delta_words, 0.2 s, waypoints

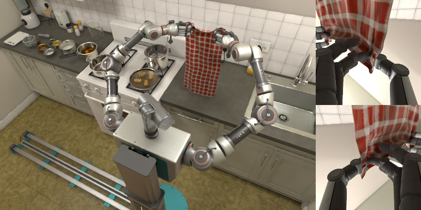R 303 808 1208, -24 10 97, -97 1 -24, 0, tips 0 -8 143, 23 28 147, 0 8 142, -23 28 147. L 123 807 1303, 93 11 34, -34 -2 94, 0, tips 0 8 144, 23 -28 146, 0 -8 142, -23 -28 146. Base. Camera 2301, -6 76 65, 100 8 0

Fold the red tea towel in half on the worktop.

R right 28 up 1 away 54 tipaway 4 cw 6 tipleft 1t500505498i500499500m500490495r500500500 L right 29 up 1 away 54 tipaway 1 ccw 6 tipright 4t500494498i500500500m500509496r500500500 B500500500
